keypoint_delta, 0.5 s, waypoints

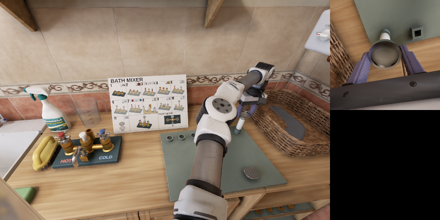R 400 456 566, 0 100 0, -99 0 -11, 56. Base. Head 28 37. Camera 1473, 0 61 80, 100 0 0

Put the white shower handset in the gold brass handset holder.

R445434494490500500510501502 B500500500
